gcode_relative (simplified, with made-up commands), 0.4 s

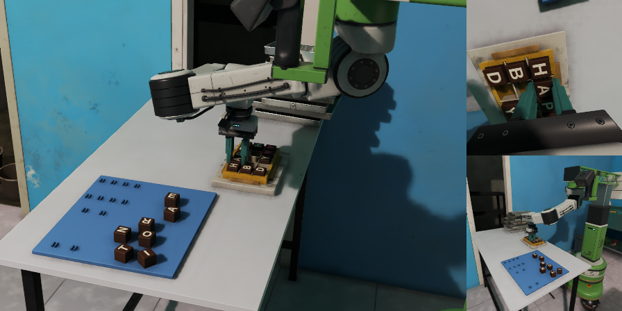R 615 -216 53, 0 0 -100, 100 -1 0, 29. Base. Camera 289 1256 811, 20 -87 -45, -97 -24 4

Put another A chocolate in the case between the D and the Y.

G91 G1 X-0.3 Y-0.1 Z2.6 A0.0 B0.0 C0.0 S40.2
